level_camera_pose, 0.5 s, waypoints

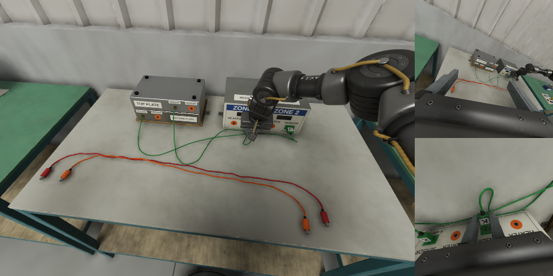R 184 567 546, 4 94 33, -99 0 12, 24. L -543 217 170, 43 29 86, 89 -29 -35, 110. Base. Head 3 48. Camera 619, 0 74 67, 100 0 0
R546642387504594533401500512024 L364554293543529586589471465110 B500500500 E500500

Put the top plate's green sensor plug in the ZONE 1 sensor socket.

R547642392504594533401500510000
